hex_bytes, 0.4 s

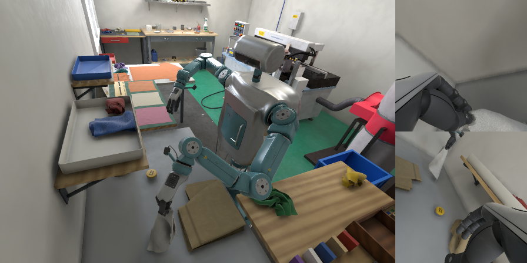R -104 598 1011, -7 99 -12, -46 -14 -88, 40, tips 15 20 124, 21 74 125, 4 74 125. L -64 578 342, -6 99 -14, 41 15 90, 0, tips 14 -36 125, 21 -49 125, 7 -50 125. Base. Camera 860, 4 59 80, 100 -7 0

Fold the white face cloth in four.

8008008008008008009638008008008008008008008008007FA85B45585D8589F9FFF800800800800800800800800800800800800
